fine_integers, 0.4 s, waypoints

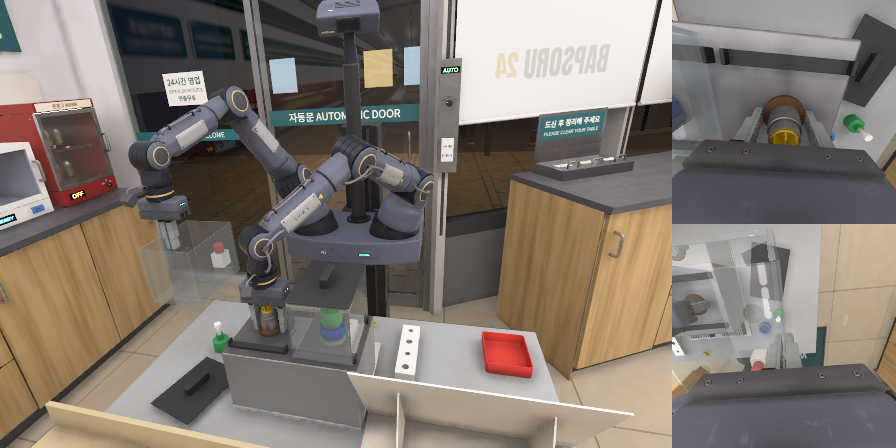R 526 -359 1096, 0 1 -100, 0 -100 -1, 4. L 558 -103 904, 0 0 -100, 0 -100 0, 59. Base. Camera 1234 289 1460, -89 -27 -37, -26 96 -7
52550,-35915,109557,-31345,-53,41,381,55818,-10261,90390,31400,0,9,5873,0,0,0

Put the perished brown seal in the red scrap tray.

52481,-35856,109779,-31250,-50,10,0,55870,-10293,93632,31409,60,16,4600,11,0,1
